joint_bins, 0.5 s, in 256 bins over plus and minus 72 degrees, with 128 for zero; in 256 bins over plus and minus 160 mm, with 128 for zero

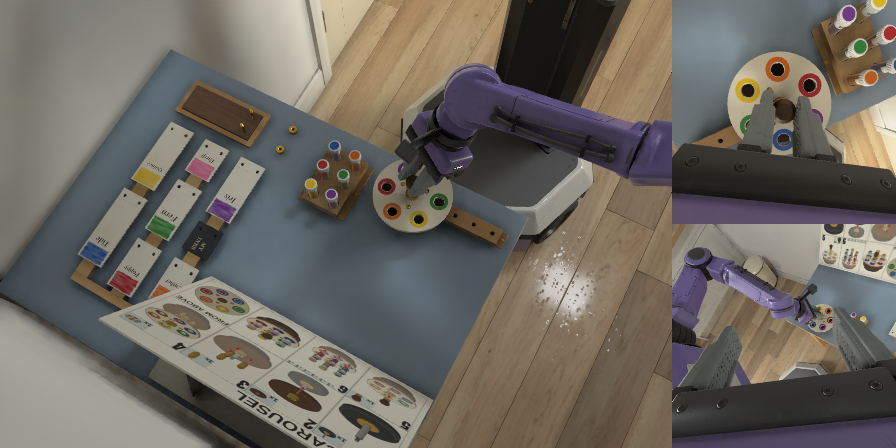R joints 144 63 85 122 121 70 -5, 356 -66 582, 24 75 -61, 83 -49 -27, 94. L joints 78 54 75 126 25 75 47, 450 139 109, 41 -11 -91, -27 -96 0, 22. Torso joints 808. Camera 775 455 1137, -17 -31 -93, -75 66 -9

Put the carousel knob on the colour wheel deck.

128 128 128 128 128 128 128 255 128 128 128 128 128 128 128 104 128
